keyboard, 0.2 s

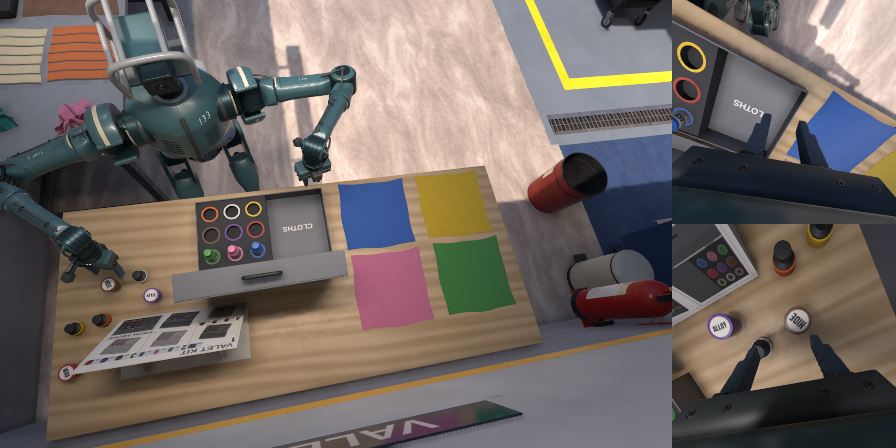R -628 1170 201, -2 97 -26, -100 1 9, 70. L 24 1082 519, 0 100 -2, 91 1 40, 36. Base. Camera 1287, 9 94 32, 99 -10 0

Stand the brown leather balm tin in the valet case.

R> a20 f16 s12 e1
